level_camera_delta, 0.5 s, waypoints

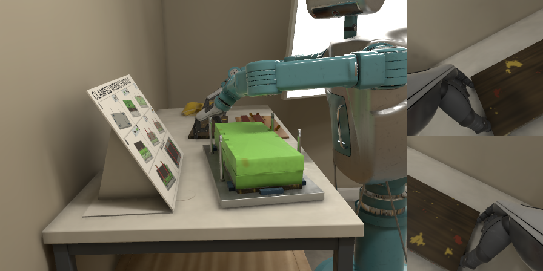R 34 320 1700, -4 95 -32, -99 0 11, 54, tips 8 0 124, 11 94 125, 6 44 73. L 0 320 1321, 2 95 33, 100 0 -6, 54, tips 9 1 124, 11 -93 125, 6 -44 75. Base. Camera 1136, -1 24 97, 100 5 0

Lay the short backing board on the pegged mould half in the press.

R488447455498497501498t507500501i503497501m500500500 L501448472502498501498t507498501i504501501m500500499 B500500500
